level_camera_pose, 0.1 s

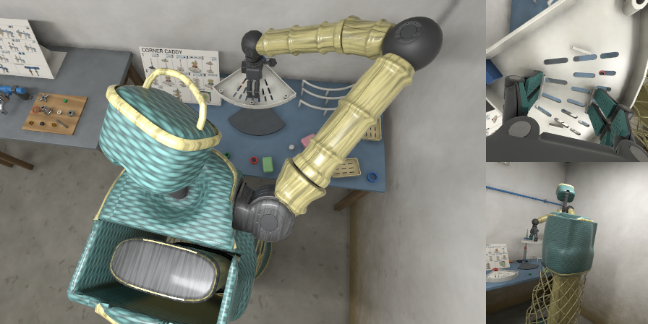R -9 937 694, -1 100 0, -13 0 -99, 90. Base. Camera 1297, -6 94 35, 100 6 0
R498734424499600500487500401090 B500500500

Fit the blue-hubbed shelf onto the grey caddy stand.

R498745423499600500487500401075
